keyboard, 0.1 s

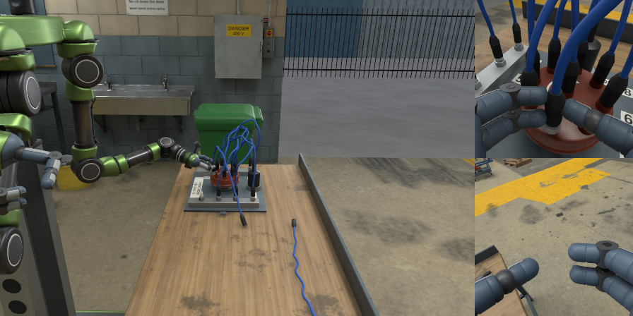R -284 238 458, 80 40 -45, -52 8 -85, 26, tips 0 -22 129, 12 21 130, -12 21 131. L -99 628 1505, 86 40 32, 35 1 -94, 11, tips 0 15 130, 12 -13 129, -12 -13 129. Base. Camera 750, 0 36 93, 100 -1 0

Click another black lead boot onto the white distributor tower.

L> a1 f2 x11 thumb 0 -3 -7 index 0 2 -1 middle 0 0 3
